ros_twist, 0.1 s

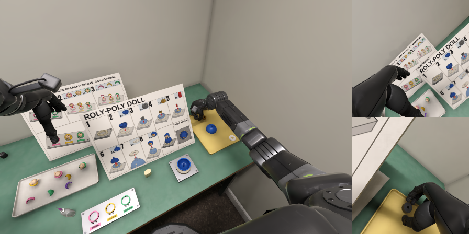R 600 -325 26, 0 0 -100, 99 15 0, 33, tips 15 23 125, 24 71 126, 6 71 125, -10 40 66, -22 40 59. L 440 195 342, 0 0 -100, -100 0 0, 96, tips 15 12 123, 21 -106 124, 4 -106 125, -13 -107 122, -28 -104 102. Base. Camera 68 -25 674, 64 -21 -74, -32 -95 0

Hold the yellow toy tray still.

right_twist: {linear: {x: -0.027, y: -0.008, z: -0.001}, angular: {x: 0.00, y: 0.00, z: 0.00}}
right_gripper: {position: 0.034}
right_thumb: {thumb_x: 0.000, thumb_y: 0.000, thumb_z: 0.000}
right_index: {index_x: 0.000, index_y: 0.000, index_z: 0.000}
right_middle: {middle_x: 0.010, middle_y: 0.013, middle_z: -0.003}
right_ring: {ring_x: 0.000, ring_y: 0.000, ring_z: 0.000}
right_little: {little_x: 0.000, little_y: 0.000, little_z: 0.000}
left_twist: {linear: {x: 0.000, y: 0.000, z: 0.000}, angular: {x: 0.00, y: 0.00, z: 0.00}}
left_gripper: {position: 0.096}
left_thumb: {thumb_x: 0.000, thumb_y: 0.000, thumb_z: 0.000}
left_index: {index_x: 0.000, index_y: 0.000, index_z: 0.000}
left_middle: {middle_x: 0.000, middle_y: 0.000, middle_z: 0.000}
left_ring: {ring_x: 0.000, ring_y: 0.000, ring_z: 0.000}
left_little: {little_x: 0.000, little_y: 0.000, little_z: 0.000}
cmd_vel: {linear: {x: 0.000, y: 0.000}, angular: {z: 0.00}}
